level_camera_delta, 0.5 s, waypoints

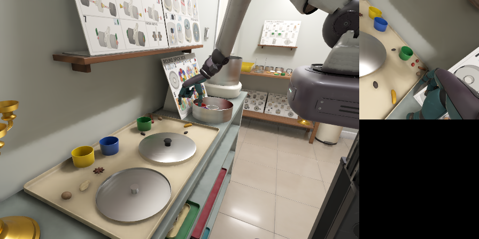R 58 296 869, 0 100 -3, -99 0 13, 49, tips 15 3 125, 15 91 125, 6 43 74, -10 40 66, -21 39 60. Base. Camera 400, 2 40 92, 100 -4 0

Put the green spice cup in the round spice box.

R310521426522545492501t500500500i500501500m500500500r500500500l500500500 B500500500
